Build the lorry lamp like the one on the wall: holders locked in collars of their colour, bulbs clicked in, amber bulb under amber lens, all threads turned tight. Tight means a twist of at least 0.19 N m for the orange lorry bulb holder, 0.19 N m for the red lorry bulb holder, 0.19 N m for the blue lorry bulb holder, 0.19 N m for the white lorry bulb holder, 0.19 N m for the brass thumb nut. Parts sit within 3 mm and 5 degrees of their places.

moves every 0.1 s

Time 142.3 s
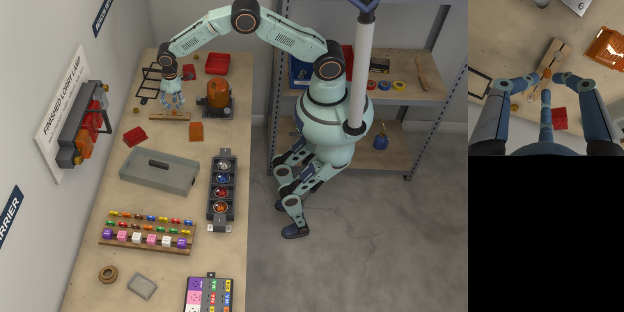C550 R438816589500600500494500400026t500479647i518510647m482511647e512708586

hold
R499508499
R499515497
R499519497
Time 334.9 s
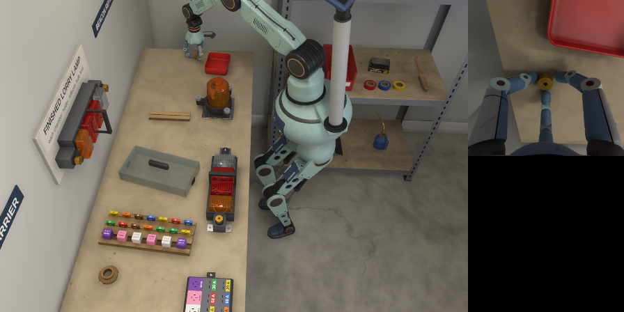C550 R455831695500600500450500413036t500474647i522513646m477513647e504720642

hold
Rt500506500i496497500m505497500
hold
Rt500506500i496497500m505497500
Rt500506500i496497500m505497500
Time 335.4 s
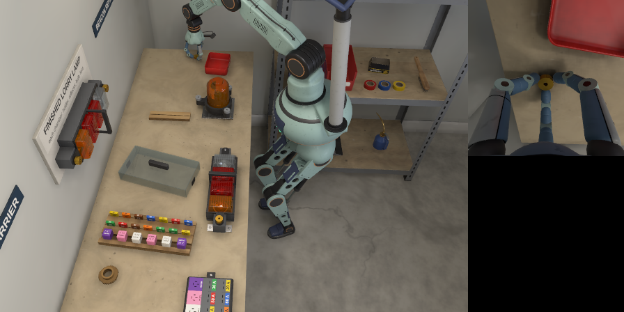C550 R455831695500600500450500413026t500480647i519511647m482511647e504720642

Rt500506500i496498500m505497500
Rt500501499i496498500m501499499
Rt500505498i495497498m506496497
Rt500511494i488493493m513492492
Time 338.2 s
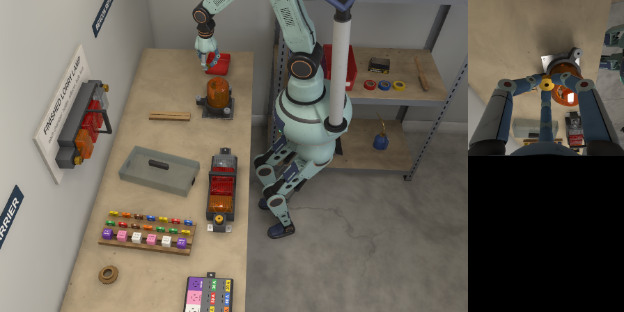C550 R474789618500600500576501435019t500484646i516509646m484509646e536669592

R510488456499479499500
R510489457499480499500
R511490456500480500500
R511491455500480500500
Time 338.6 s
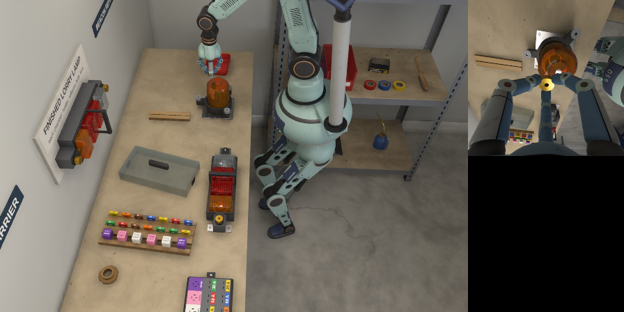C550 R479784599500600501592501461019t500484646i516509646m484509646e545666586

R511492455499480500500
R511494456499480499500
R511495455499479499500
R510496455499480500500
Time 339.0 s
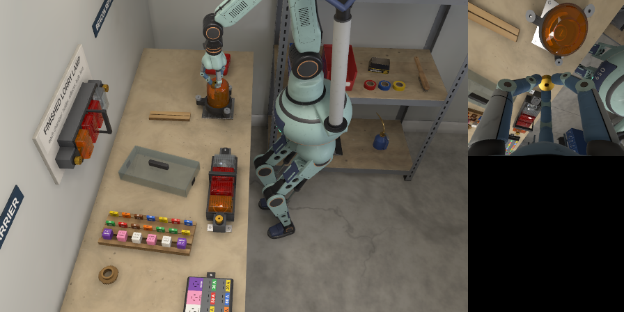C550 R484781579500600501600500491019t500484646i516509646m484509646e552664583

R510498454499480500500
R510500454499480500500
R510502454500480500500
R511505454500480500500
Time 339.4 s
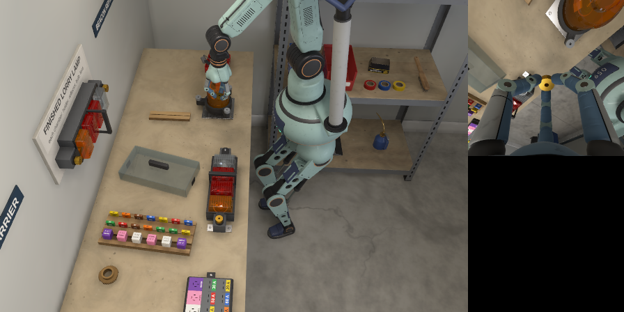C550 R489781560499600501598500522019t500484646i516509646m484509646e553664582

R511509454500480500500
R510514456499483499500
R509519458498486499500
R508527461498492499500
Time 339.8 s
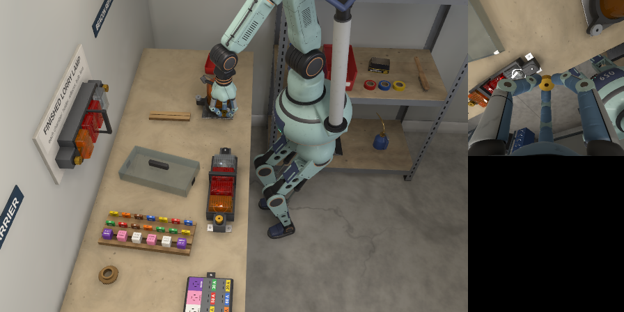C550 R493786541500600501589500547019t500484646i516509646m484509646e547666577

R508536464
R506544472
R503547481
R501538491
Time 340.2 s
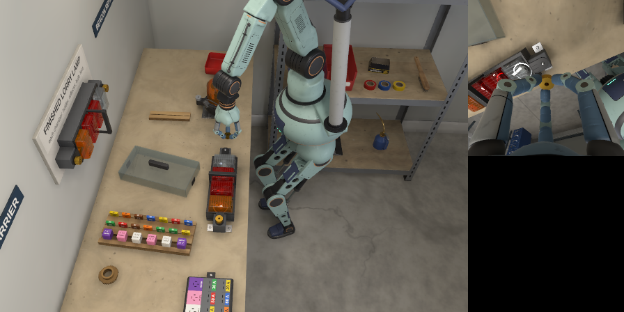C550 R496801529500600501587499549019t500484646i515510646m484508646e535672565

R501527496
R501513499
Ri482488488
hold
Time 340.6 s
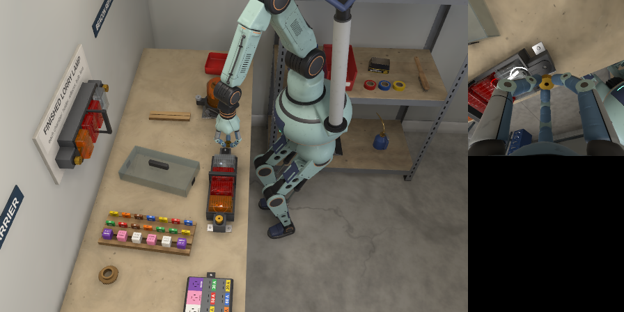C550 R496811528500600500587500548019t500484646i515510646m484508646e530675561

hold
hold
hold
hold
Rt500515493i483487489m520491489
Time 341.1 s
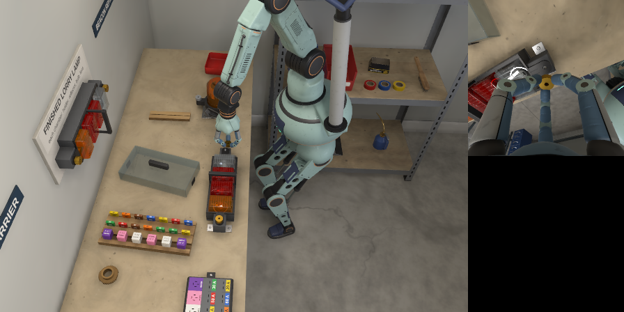C550 R496811528500600500588500548019t500484646i515510646m484508646e531675561

hold
hold
R495507501
R491514502500500499500
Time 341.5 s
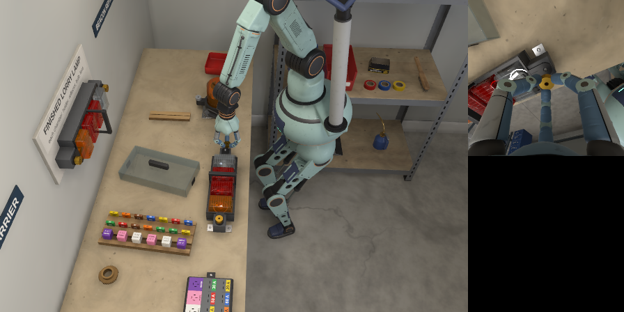C550 R495813528500600500588500548019t500483647i516509646m485509646e529676561

R492514502
R496511501
R499508500
R500507500
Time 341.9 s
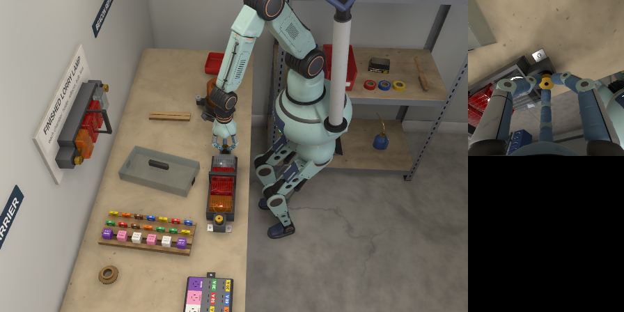C550 R494817528501600500588499548019t500484647i516509646m485509646e525679558

R500504500
Ri481489489m518489490
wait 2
R500502500500524499500
R500502501499549499500
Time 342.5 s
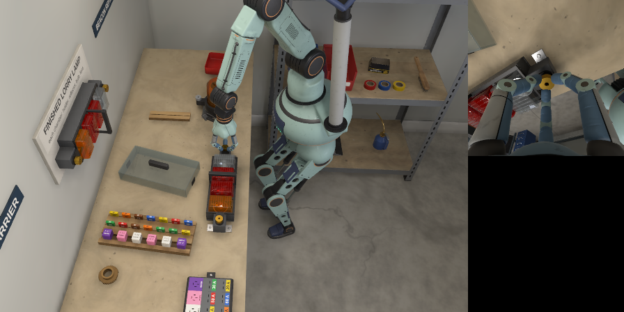C550 R494817528501600500593499536019t500484646i517509646m485509646e525679558

R500503501499559500500
R500503501500560500500
R500502501500560500500
R501502501500561499500
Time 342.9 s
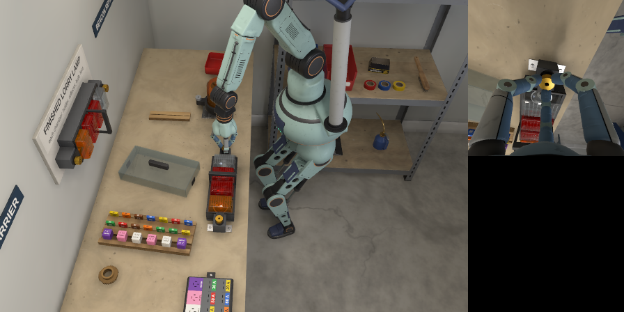C550 R493817529500600498587499451019t500484646i516509646m485509646e525679559

R501502500500561499500
R501502500500560500500
R501502500499560500500
R501502500499561500500
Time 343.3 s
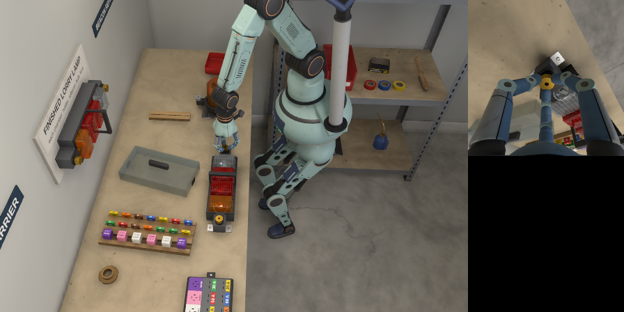C550 R494817529499600498517498401019t500483647i517508646m485509646e525679559

R501502500499561499500
R501502499499560499500
R501502499500560500500
R501502499500560500500
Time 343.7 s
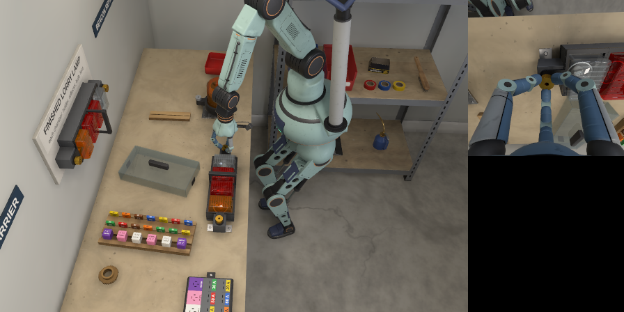C550 R494817529498600499434498425019t500483647i516509646m485509646e526679559

R501502499499560500500
R500502499499561500500
R500502498499561500500
R500502498500560500500
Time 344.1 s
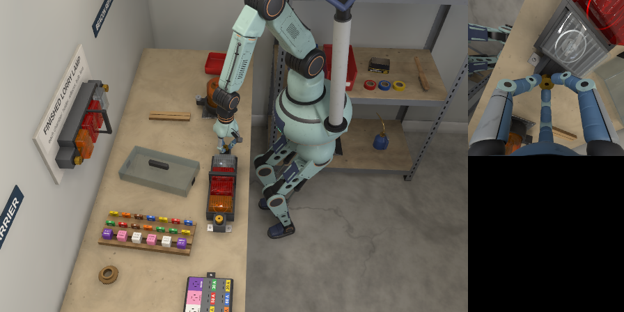C550 R494818529498600500400498504019t500484646i516509646m484509646e526679558

R500502499500561500500
R499502499499561500500
R499502499499560500500
R499502499499560500500
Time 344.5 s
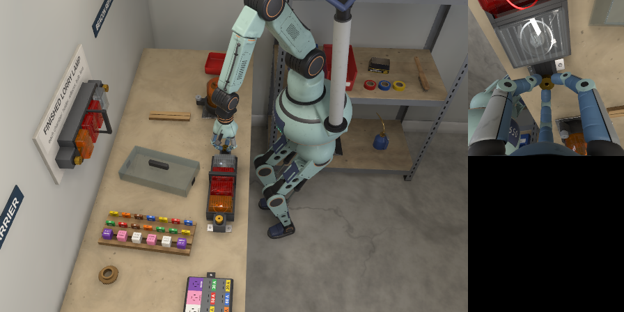C550 R494818528500600501441499580019t500484646i516509646m485509646e525679558

R499502499500561500500i481490489m518488490
R499502500500561500500
R499502500500560500500
R499502500500556500500
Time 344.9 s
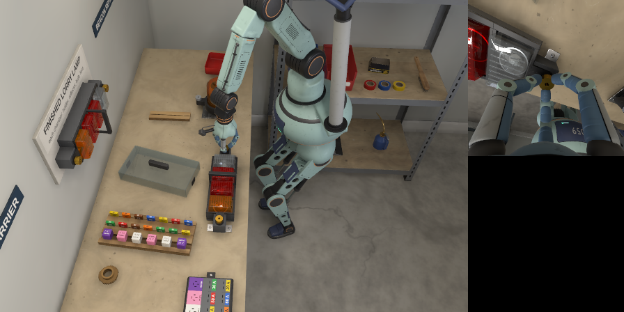C550 R494818528501600501515499599019t500484646i516509646m484509646e525680558

R500502500500536500500
R500502500500513500500
hold
hold
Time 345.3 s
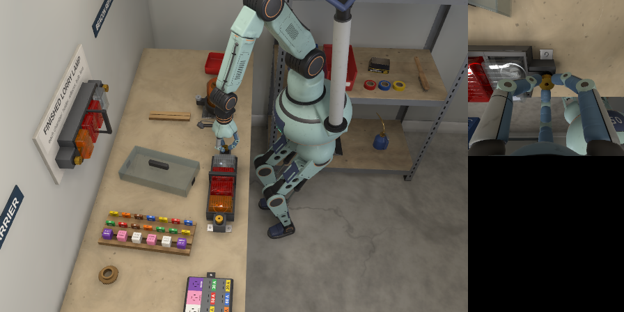C550 R494818528501600500554499584020t500483646i516510646m484509647e525680558

Rt500508496i490494495m510494495
Rt500499500i499500500m501500500
Rt500498500i502501500m498501500
R500501500t500496500i503502500m497502500
R500501500t500496500i503502500m497502500
Ri502501500m498501500
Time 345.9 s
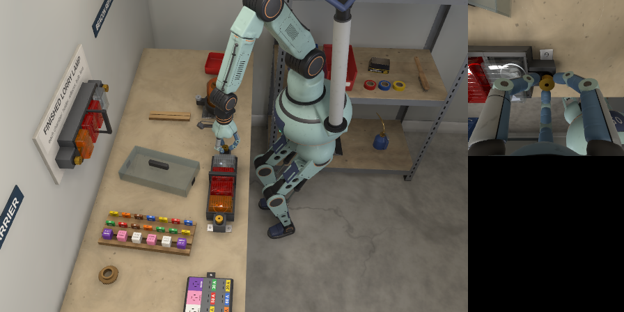C550 R494818528501600501554499584028t500479647i520512646m481511647e524680558

Rt500498500i500499500
Ri500499500
Rt500499500
R500499500
R500497500500488500500
R500496500500466501500
